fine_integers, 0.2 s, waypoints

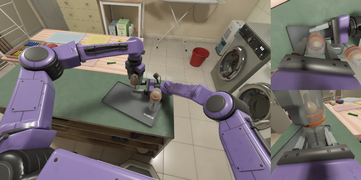R 559 138 68, -10 99 -14, 100 10 1, 54. L 559 135 137, 1 0 -100, -40 -92 0, 59. Base. Camera 119 19 619, 60 16 -79, 25 -97 0
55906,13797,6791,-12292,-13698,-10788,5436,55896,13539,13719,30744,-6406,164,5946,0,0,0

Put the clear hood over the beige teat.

55953,13835,6818,-12299,-13711,-10730,4916,55874,13694,11613,30751,-6326,-52,5303,-2,0,-4
